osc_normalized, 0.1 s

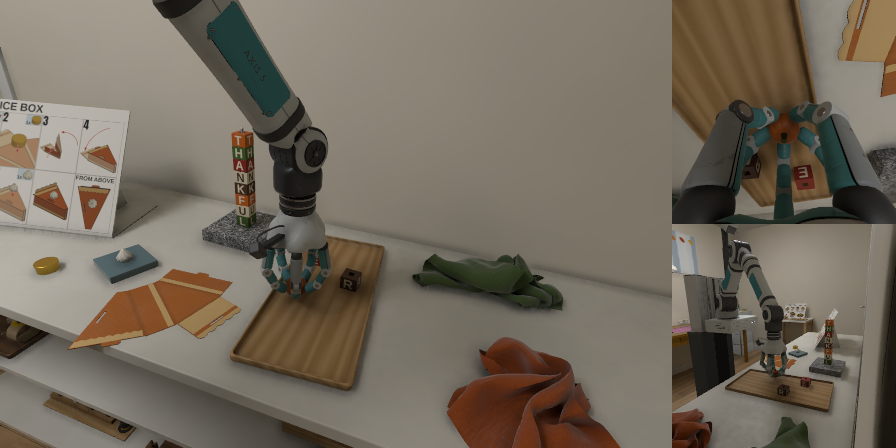R 525 -284 43, 0 0 -100, 95 32 0, 33, tips 0 -24 146, 23 -7 146, 15 20 146, -15 20 146, -23 -8 146. Base. Camera 34 -447 431, 87 17 -45, 23 -97 7

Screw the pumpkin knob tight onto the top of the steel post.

[0.000, -0.005, 0.084, 0.000, 0.000, 0.000, 0.77, 0.000, 0.000, 0.000, 0.000, 0.000, 0.000, 0.000, 0.000, 0.000, 0.000, 0.000, 0.000, 0.000, 0.000, 0.000, 0.000, 0.000, 0.000]
